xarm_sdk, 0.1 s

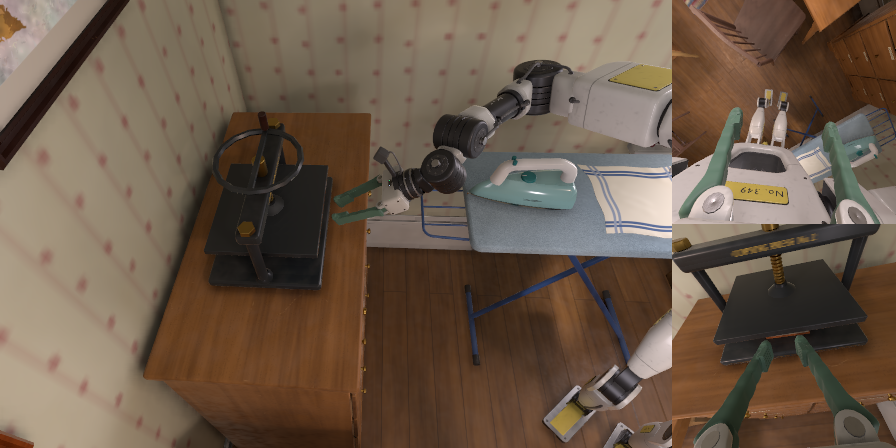R 537 -789 100, 60 -61 -51, -71 -70 0, 36. L 349 -61 380, 0 0 -100, 0 -100 0, 124. Camera 932 -285 877, -37 -49 -79, -76 65 -5
right.set_servo_cartesian([536.6, -789.3, 100.4, -179.8, -59.1, -45.4])
right.set_gripper_position(247)
left.set_servo_cartesian([348.9, -60.7, 379.6, -180.0, 0.0, 0.0])
left.set_gripper_position(850)

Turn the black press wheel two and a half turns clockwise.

right.set_servo_cartesian([547.4, -789.1, 149.8, -180.1, -57.0, -45.6])
right.set_gripper_position(110)
left.set_servo_cartesian([349.7, -60.2, 379.0, -180.0, 0.0, 0.0])
